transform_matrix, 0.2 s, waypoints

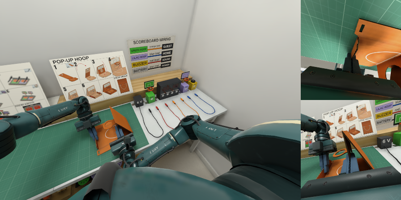R 448 31 77, 99 16 0, 16 -99 0, 2. L 470 161 21, -57 -11 -82, 17 -99 1, 2. Base. Camera 104 -30 546, 71 -26 -66, -34 -94 0
right matrix: -0.004 0.164 0.987 0.448 0.004 -0.987 0.164 0.031 1.000 0.005 0.003 0.077; gripper: 0.002
left matrix: 0.807 0.167 -0.567 0.470 0.130 -0.986 -0.105 0.161 -0.577 0.011 -0.817 0.021; gripper: 0.002
base: 0.000 0.000 0.000

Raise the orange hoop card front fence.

right matrix: 0.002 0.163 0.987 0.446 0.019 -0.986 0.163 0.030 1.000 0.019 -0.005 0.076; gripper: 0.013
left matrix: 0.805 0.168 -0.568 0.471 0.133 -0.986 -0.104 0.162 -0.578 0.008 -0.816 0.009; gripper: 0.001
